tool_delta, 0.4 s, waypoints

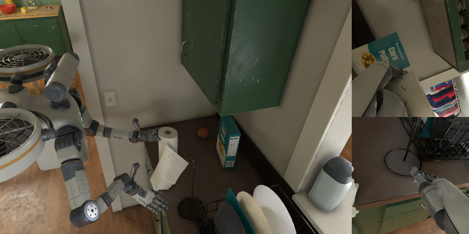R -128 1126 789, 5 95 30, 92 7 -38, 28, tips 56 104 74, 27 141 101, 4 153 102, -18 145 98, -39 120 88. L -41 925 1060, 60 -33 -73, -78 -4 -63, 90, tips 15 7 123, 20 -101 126, 4 -95 126, -13 -96 123, -29 -105 101. Camera 2107, 0 60 80, 100 -1 0

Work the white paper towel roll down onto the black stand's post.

R509478508485516523501t499500500i500503496m500500500r500500499l499502497 L501500500500500500484t501479502i499510502m501513499r500502500l500500500
